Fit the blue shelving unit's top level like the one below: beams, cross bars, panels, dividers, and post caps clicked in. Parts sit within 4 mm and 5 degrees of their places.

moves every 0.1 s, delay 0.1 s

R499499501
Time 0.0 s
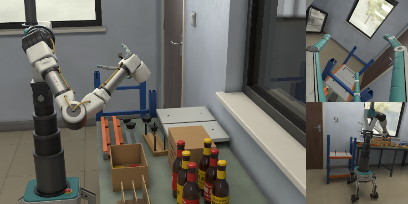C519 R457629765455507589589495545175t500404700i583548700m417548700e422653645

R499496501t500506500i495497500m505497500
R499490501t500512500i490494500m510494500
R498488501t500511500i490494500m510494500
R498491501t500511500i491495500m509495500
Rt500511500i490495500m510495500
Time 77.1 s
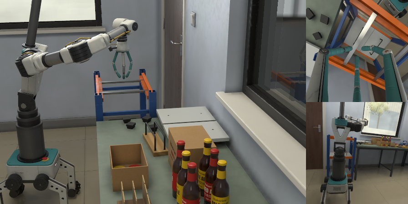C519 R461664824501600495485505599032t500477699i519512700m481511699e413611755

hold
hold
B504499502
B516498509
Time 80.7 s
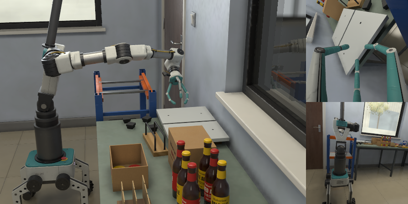C519 R542692795512553416492584553056t500465699i529517700m471517700e461626809

hold
hold
hold
R498509499501500500500
R498520498
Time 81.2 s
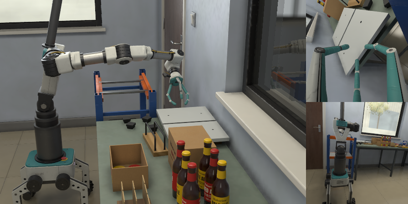C519 R543693795513553416492585552056t500465699i529517700m471517700e461627809

R498527497
R499526497
R499519497499500499500
R499512496498500499500
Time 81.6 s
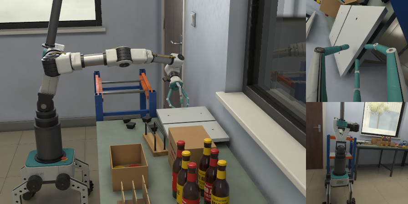C519 R543701794512553416492585553056t500465699i529517700m471517700e461632809

R500507493497500499500
R500503490497500500500
R500501487
R500500486
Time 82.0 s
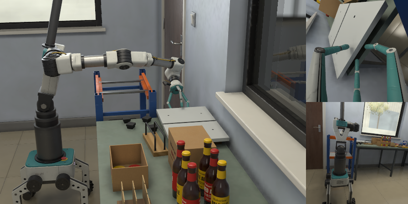C519 R543704792513551415493586550056t500465699i529517700m471517700e461635810

R500499487
R500498490
R500498494
hold
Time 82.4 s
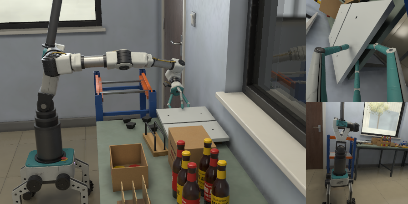C519 R543705787512550415492586550056t500465699i529517700m471517700e462635807

hold
Rt500503500i497498500m502498500
Rt500505500i495497500m504497500
Rt500505500m504497500
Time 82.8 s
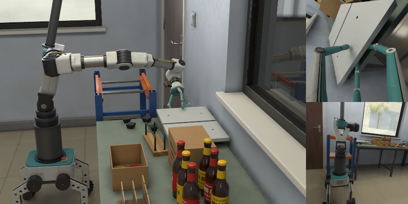C519 R544705786512550415492586550052t500467699i528516700m472516700e462635806

Rt500505500i495497500m505497500
Rt500505500i495497500m505497500
Rt500505500i495497500m505498500
Rt500505500i495497500m505498500
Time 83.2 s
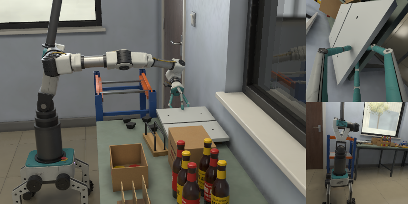C519 R544705786512550415492586550038t500474699i521512700m478512700e462635806

Rt500501500i495497500m504497500
Rt500499500i495497500m504497500
Ri495496500m505497500
Ri494496499m505497500
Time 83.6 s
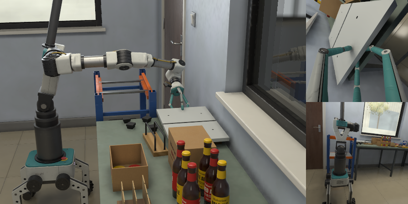C519 R544705786512550415492586550031t500474700i517511700m483511700e462635806

Rt500501500i494495499m505496500
Ri494495499m505496499
Rm505496499
Ri495496499m505496499
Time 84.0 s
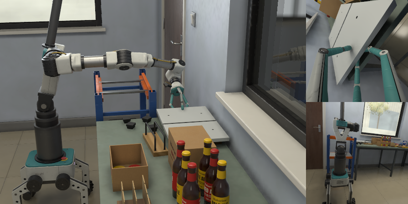C519 R544705786512550414492586550024t500474700i512508700m488508700e462635806

Ri495496500m505496500
Ri495496500m505496500
Ri495495499m505496499
Ri494494499m506495499
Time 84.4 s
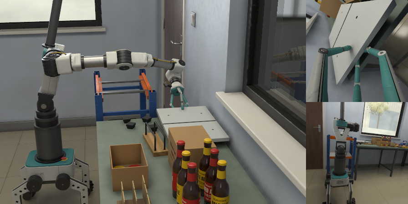C519 R544705786512550414492587550020t500473700i508507701m491506701e462635807

Ri494495499m506495499
Rt500509497i489492495m510493495
R498498500
Rt500510498i490492495m509493496
hold
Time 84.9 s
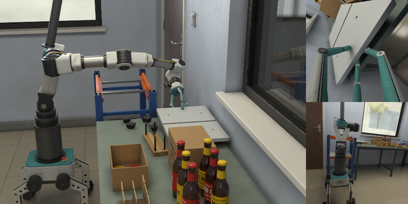C519 R544705786512550414493587549014t500474699i504505700m495505699e462635807

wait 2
R498494500
R498489500
R498481499502500500500
R499475498
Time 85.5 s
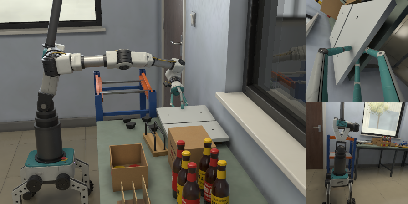C519 R544703786513550414493587549013t500474700i504505700m495505700e462634806

R499472496503500500500t500509498
R499471495
R499471493502500500500m509493496
R499471491502500500500t500509498i489492495m510492495
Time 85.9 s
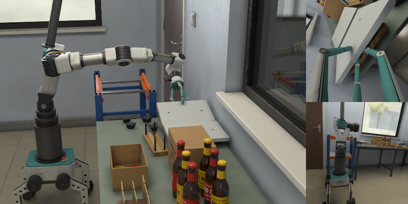C519 R544695785513552416492585552011t500476699i505504700m495504700e461628803

R500471490502500500500t500510497i488491494m512491494
R500473489502500500500t500511497i486490494m513491494
R500477490t500512497i485490493m515490493
R499482493t500513496i484489492m516489492
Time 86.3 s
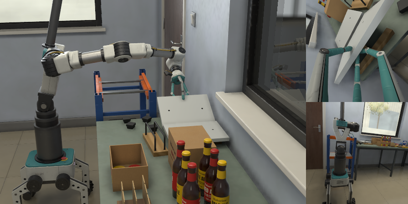C519 R544686781513555417492584554010t500477699i504504699m496504699e460622798

R499489496t500514496i483488492m517489492
Rt500515496i481488491m519488491
Rt500516495i480487490m520487490
Rt500517495i479486489m521486489
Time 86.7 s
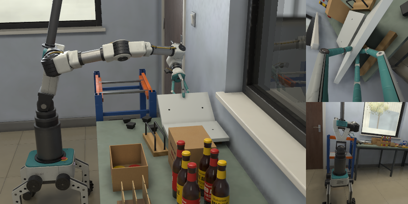C519 R545683779512555417492584554009t500478699i504504699m496504699e460619796

R498497501t500518494i477485488m522486488
Rt500519493i476485487m524485487
Rt500520493i475484486m525484487
Rt500521493i474483485m526483486
Rt500522493i473482485m527483485
Rt500523492i471482484m528482484
R497497502t500524492i470481483m530481483
Rt500525491i469480482m531481482
Rt500526491i468480481m532480481
Rt500527490i467479480m533479480
Rt500528489i466478478m534478479
Rt500529489i464478478m535478478
Rt500530489i463477477m536477477
R498496501t500531488i462476476m538476476
R498494501i461475475m539476475
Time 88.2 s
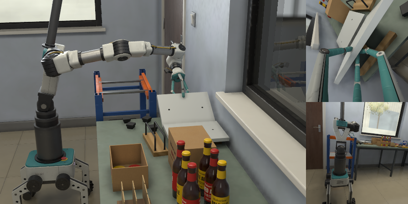C519 R544683780513555417492584554008t500479698i503504699m496504699e460619796

R497489501t500533487i460475474m540475474
R495483501t500534486i459474472m541475472
R493474501i458474471m542474471
R490466501t500536485i457473470m543473470
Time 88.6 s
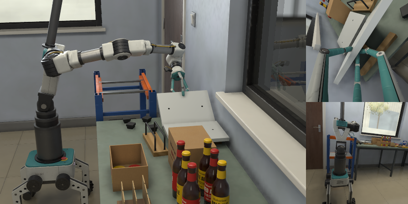C519 R544680780513555418492583555008t500479698i503504699m497504699e459617795

R486459503t500537484i456472469m544473470
R480457509499499500500t500538483i455472467m545472468
R474460517499496500500i454471466m546471467
R467465525498492500500t500539482i453470465m547471466
